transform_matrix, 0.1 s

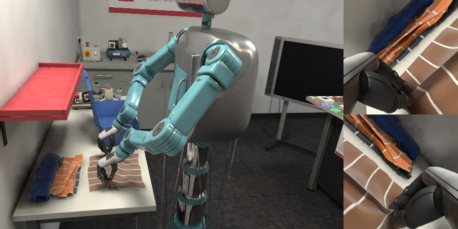R 409 -157 38, 0 0 -100, 100 -2 0, 0, tips 12 36 125, 22 46 124, 4 50 126. L 406 81 38, 1 -1 -100, -100 3 -1, 0, tips 15 -37 125, 23 -50 126, 4 -48 123. Base. Camera 405 1156 768, -21 -90 -37, -98 20 6
right matrix: 0.023 1.000 0.001 0.409 1.000 -0.023 -0.001 -0.157 -0.001 0.001 -1.000 0.038; gripper: 0.000; thumb: 0.012 0.036 0.125; index: 0.022 0.046 0.124; middle: 0.004 0.050 0.126
left matrix: -0.025 -1.000 0.006 0.406 -1.000 0.025 -0.005 0.081 0.005 -0.006 -1.000 0.038; gripper: 0.000; thumb: 0.015 -0.037 0.125; index: 0.023 -0.050 0.126; middle: 0.004 -0.048 0.123
base: 0.000 0.000 0.000

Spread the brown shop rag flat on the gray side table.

right matrix: 0.023 1.000 0.000 0.401 1.000 -0.023 -0.003 -0.158 -0.003 0.000 -1.000 0.056; thumb: 0.018 0.058 0.116; index: 0.019 0.035 0.119; middle: 0.005 0.044 0.121
left matrix: -0.019 -1.000 0.003 0.397 -1.000 0.019 0.003 0.081 -0.003 -0.003 -1.000 0.056; thumb: 0.017 -0.059 0.116; index: 0.019 -0.036 0.119; middle: 0.005 -0.045 0.122
